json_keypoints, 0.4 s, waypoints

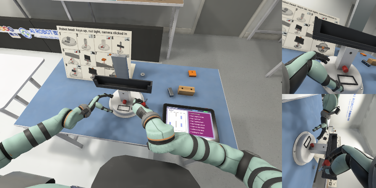R 383 53 155, 72 -11 -68, 35 91 22, 13, tips 13 27 104, 18 54 105, 3 52 104. L 419 226 62, 23 -84 -50, -96 -27 0, 76, tips 13 5 105, 18 -84 105, 4 -84 106. Base. Camera 123 14 632, 55 10 -83, 16 -99 -2
{"right": {"points": [295.6, 66.0, 236.2, 376.8, 38.0, 150.9, 388.2, 67.9, 158.2], "thumb": [13.1, 27.2, 104.1], "index": [18.2, 53.6, 105.1], "middle": [3.4, 51.6, 104.4]}, "left": {"points": [391.4, 325.8, 121.8, 372.8, 212.7, 62.1, 465.6, 238.5, 61.9], "thumb": [12.9, 5.0, 104.5], "index": [18.1, -84.1, 105.5], "middle": [3.7, -83.7, 105.5]}, "base": [0.0, 0.0, 0.000]}

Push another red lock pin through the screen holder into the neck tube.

{"right": {"points": [248.5, 143.4, 181.6, 358.8, 130.4, 135.2, 359.8, 150.4, 136.3], "thumb": [15.0, 38.4, 100.8], "index": [17.4, 44.3, 102.2], "middle": [3.7, 50.1, 104.0]}, "left": {"points": [391.3, 325.6, 121.8, 372.6, 212.3, 62.2, 465.6, 238.2, 61.9], "thumb": [13.0, 4.8, 104.5], "index": [18.0, -84.0, 105.5], "middle": [3.7, -83.3, 105.5]}, "base": [0.0, 0.1, 0.000]}
